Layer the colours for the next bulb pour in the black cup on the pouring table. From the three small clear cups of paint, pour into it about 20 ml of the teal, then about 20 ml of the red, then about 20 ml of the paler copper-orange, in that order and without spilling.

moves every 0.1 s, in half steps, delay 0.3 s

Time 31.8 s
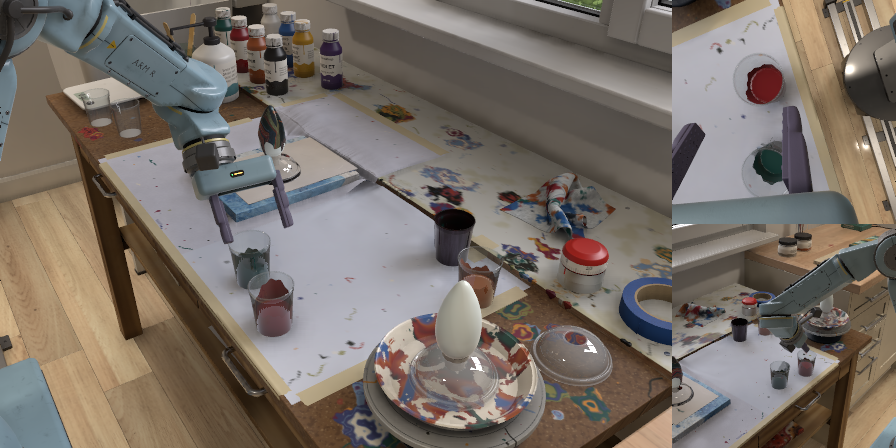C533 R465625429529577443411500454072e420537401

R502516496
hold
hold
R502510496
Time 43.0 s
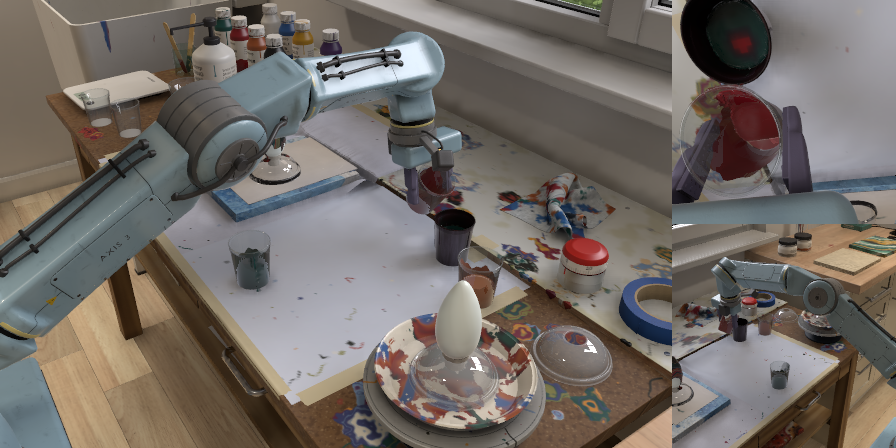C533 R528634471508599489416500445053e464581421

hold
hold
hold
hold
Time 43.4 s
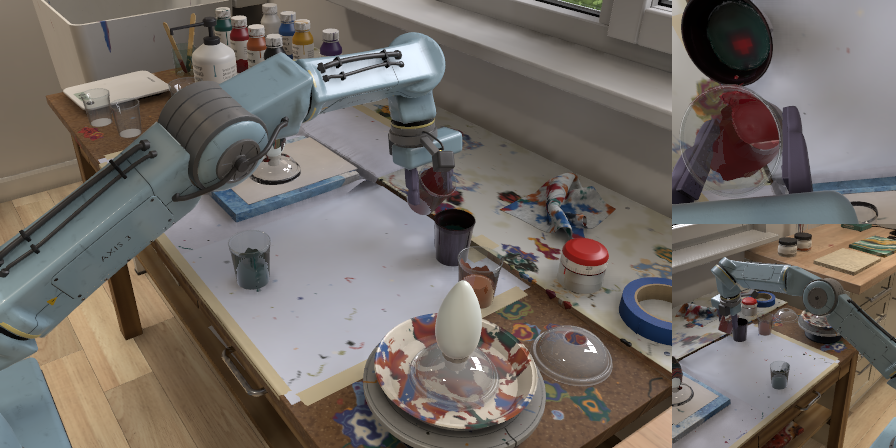C533 R528635471508599489416500445053e465581421

hold
hold
hold
hold
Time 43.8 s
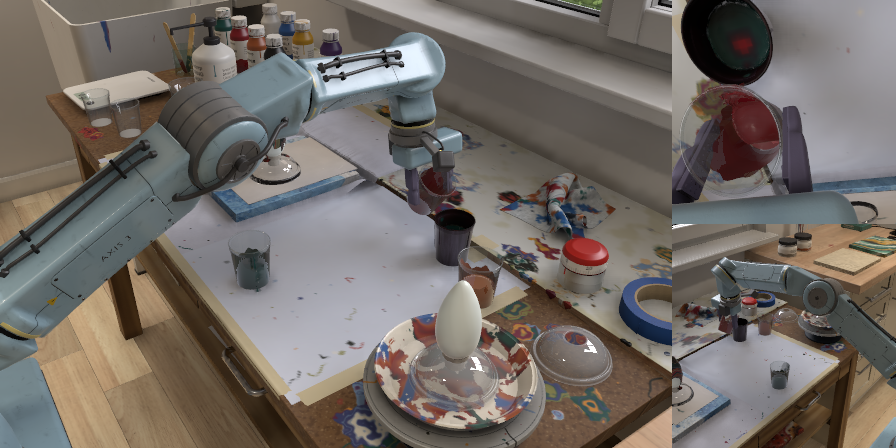C533 R528635471508599489416500445053e465581421

hold
R490498490498500500500e499484482
R475498477e493458466
R461496461496500496500
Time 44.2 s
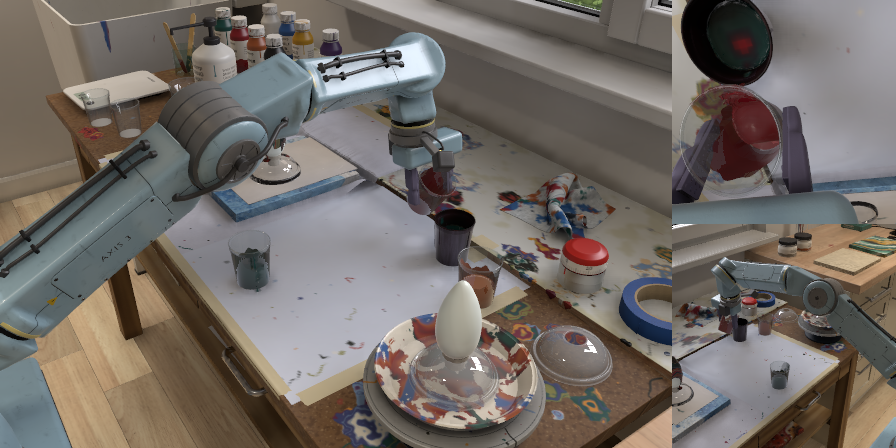C533 R528635471508599489416500445053e465581421

R449498451492500494500
R438496442488500492500
R432496436486500490500
R428496432482500489500
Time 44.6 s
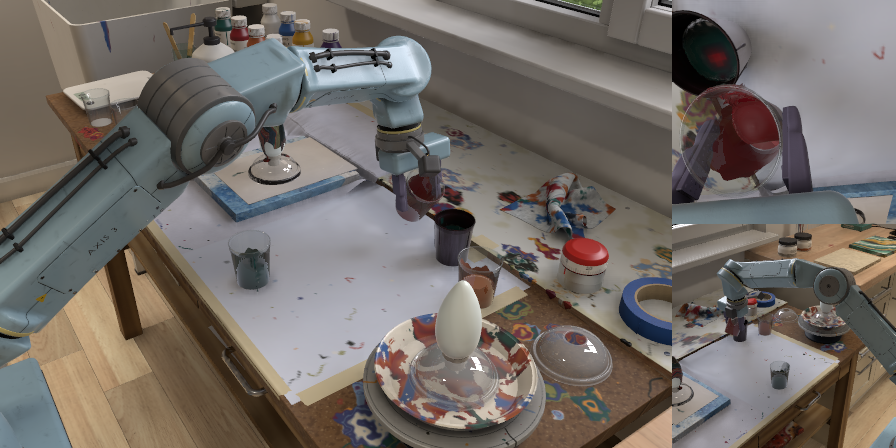C533 R522634465510599486416500445053e462573415

R426498434480500489500
R424500436478500487500
R426500434476502487500
R428502436476502487500e446462488
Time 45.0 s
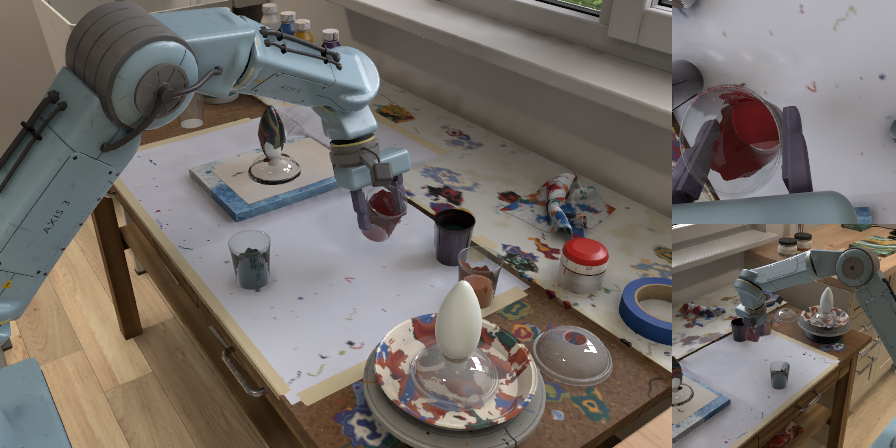C533 R507634451517595475416500445053e451556406

R426504436476500485500e448466488
R426510436476500485500
R426514438476500487500
R434524442482500491500
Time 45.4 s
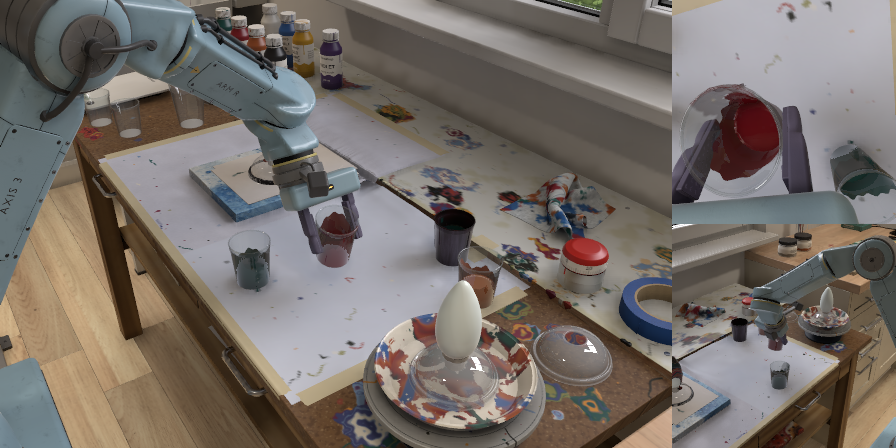C533 R491634436527587459416500446053e437545402

R447536450490500494500
R465542465
R481544483
R492538492
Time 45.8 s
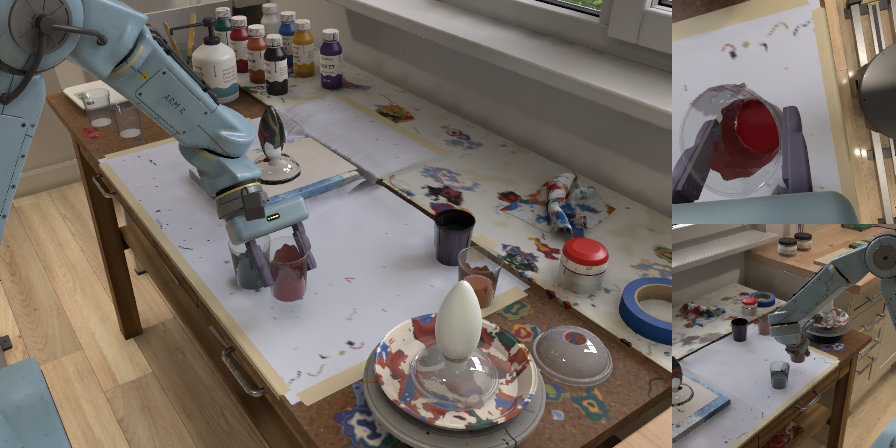C533 R475638423535577447416500445053e428540401

R498524498500500500519
R500512500
R500504500
R498500500
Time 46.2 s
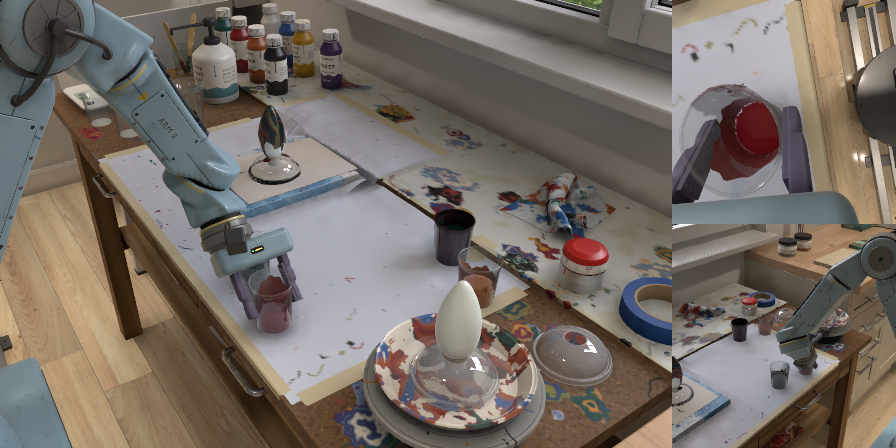C533 R472647419535577446416500445053e429541403

hold
hold
hold
hold
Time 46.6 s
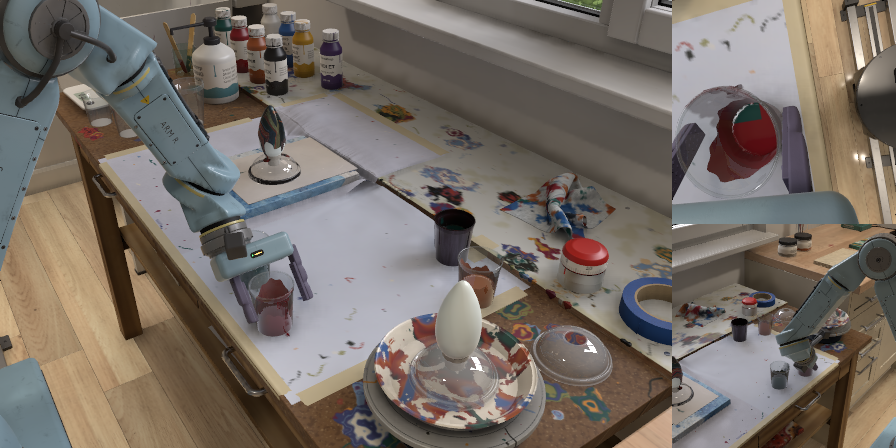C533 R471647419535577446416500445072e430542404

hold
R496498496
R492494494
R492478498
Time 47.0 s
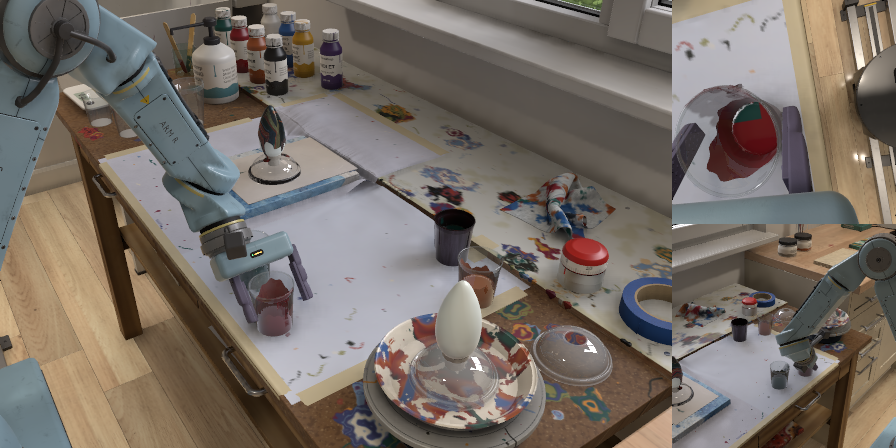C533 R471647419535577446416500445072e430542404

R498458504
R512434510
R530420515
R557428518
